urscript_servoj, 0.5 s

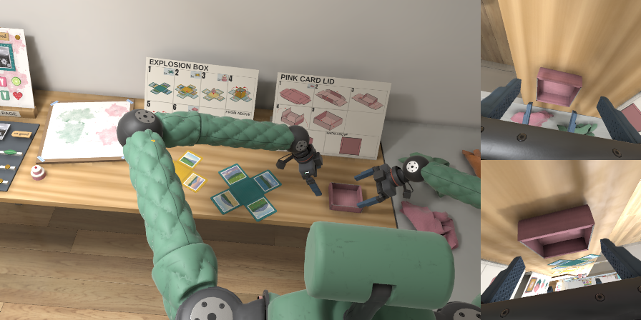R joints 78 60 -99 103 121 -44 -65, 743 -230 62, 4 71 -70, -100 5 0, 110. L joints 94 28 -111 101 104 -43 -30, 749 -74 105, -3 -50 -87, 100 -5 0, 110. Torso joints 691. Base. Camera -249 225 1314, 66 -2 -75, 4 -100 6
servoj([1.3615, 1.0402, -1.7269, 1.8022, 2.1183, -0.7626, -1.1402]) # right
rq_move(1) # right
servoj([1.6340, 0.4937, -1.9343, 1.7589, 1.8219, -0.7512, -0.5150]) # left
rq_move(0) # left
set_torso([0.691])
set_base([0.000, 0.000, 0.0000])

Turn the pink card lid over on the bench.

servoj([1.3123, 1.0173, -1.7217, 1.7772, 2.1056, -0.7350, -1.1623]) # right
servoj([1.6344, 0.4930, -1.9349, 1.7589, 1.8207, -0.7504, -0.5129]) # left
set_base([0.000, 0.000, -0.0005])
